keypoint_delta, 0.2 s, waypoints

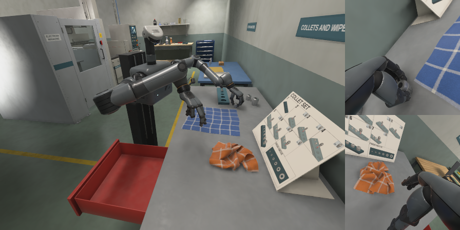R 91 391 676, 2 100 -3, 53 -3 -85, 96, tips 17 -13 122, 29 106 123, 6 107 125, -13 40 67. L 476 548 1139, 2 100 -2, -79 3 61, 23, tips 17 -28 123, 25 -67 125, 6 -66 125, -13 -41 61. Base. Camera 1430, -2 48 88, 100 5 0

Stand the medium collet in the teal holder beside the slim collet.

R500500500t500500500r500500500 L500499500512500490488501508t502480494i499512497m500511496r500500497 B500500500
